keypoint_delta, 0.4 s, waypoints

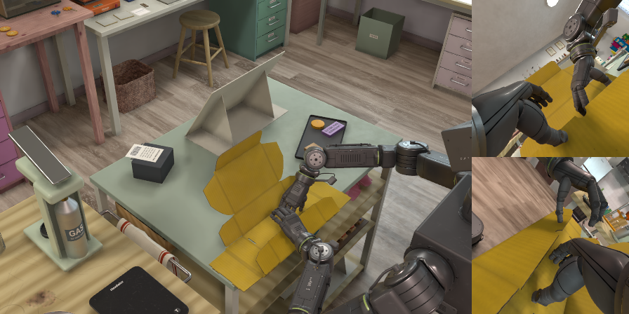R 205 1211 1217, -3 100 5, -62 2 -78, 60, tips 13 3 105, 16 77 105, 3 76 105, -10 76 102, -23 78 91. L 160 1151 1121, -36 66 66, 35 75 -56, 56, tips 14 -7 105, 18 -76 105, 3 -76 105, -10 -76 102, -23 -76 91. Base. Camera 2027, 1 62 78, 100 -1 0

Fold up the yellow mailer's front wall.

R499508498501498500508502507t500500500i505500500m500499500r500500500l500500500 L497503502499497503501504497t499500499i500500500m500500500r500499500l500499500 B500500500
